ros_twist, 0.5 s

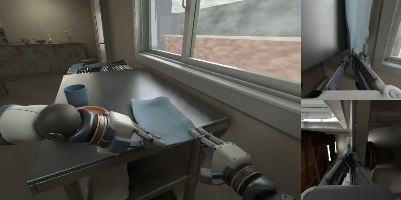R 518 22 4, 76 65 -3, -3 -2 -100, 6. L 429 127 15, 60 -61 -53, 37 -38 85, 5. Head 21 25. Camera 142 32 285, 85 32 -43, 35 -94 0

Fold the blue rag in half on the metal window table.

right_twist: {linear: {x: -0.006, y: -0.006, z: 0.081}, angular: {x: -0.06, y: 0.05, z: 0.00}}
right_gripper: {position: 0.000}
left_twist: {linear: {x: -0.008, y: -0.008, z: 0.079}, angular: {x: -0.05, y: -0.05, z: 0.02}}
left_gripper: {position: 0.000}
head: {pan: 0.00, tilt: 0.00}
